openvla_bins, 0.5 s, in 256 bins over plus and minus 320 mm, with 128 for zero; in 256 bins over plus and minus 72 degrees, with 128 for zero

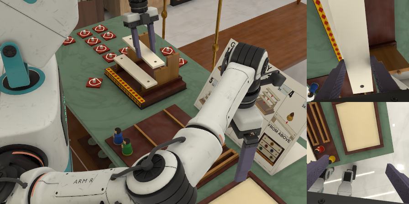R 176 119 857, 0 76 65, 23 64 -74, 128. L -29 -196 1451, 13 88 45, 86 -33 39, 53. Base. Camera 981, 0 -76 -65

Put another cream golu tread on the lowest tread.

128 128 128 128 128 128 255 129 123 133 128 123 124 86 128 128 128
